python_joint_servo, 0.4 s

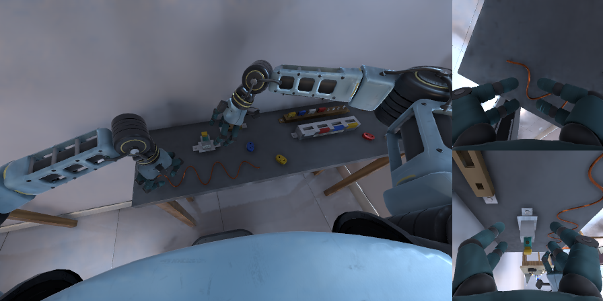R joints 90 43 -97 103 -75 59 53, 463 -47 926, -2 48 -88, -100 -3 0, 69, tips 18 -43 131, 19 42 131, -19 43 131, -19 -43 131. L joints 61 51 -73 129 -108 96 23, 352 146 875, 0 0 -100, 62 -79 -1, 23, tips 19 20 109, 19 -20 109, -19 -20 109, -19 20 109. Torso joints 673. Base. Head -10 58. Camera 121 -13 1358, 52 -9 -85, -17 -98 0
right.servo_j([1.569, 0.745, -1.692, 1.799, -1.306, 1.035, 0.927])
right.gripper.move(0.069)
right.move_thumb(0.018, -0.043, 0.131)
right.move_index(0.019, 0.042, 0.131)
right.move_middle(-0.019, 0.043, 0.131)
right.move_ring(-0.019, -0.043, 0.131)
left.servo_j([1.058, 0.884, -1.281, 2.250, -1.891, 1.681, 0.397])
left.gripper.move(0.023)
left.move_thumb(0.019, 0.020, 0.109)
left.move_index(0.019, -0.020, 0.109)
left.move_middle(-0.019, -0.020, 0.109)
left.move_ring(-0.019, 0.020, 0.109)
torso.move(0.673)
base.move(0.000, 0.000, 0.000)
head.move(-0.174, 1.012)

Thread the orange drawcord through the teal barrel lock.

right.servo_j([1.327, 0.881, -1.601, 1.769, -1.118, 0.842, 0.577])
right.move_thumb(0.019, -0.043, 0.131)
right.move_index(0.019, 0.044, 0.131)
right.move_middle(-0.019, 0.042, 0.131)
right.move_ring(-0.019, -0.042, 0.131)
left.servo_j([1.026, 0.885, -1.308, 2.239, -1.946, 1.645, 0.402])
head.move(-0.171, 1.011)
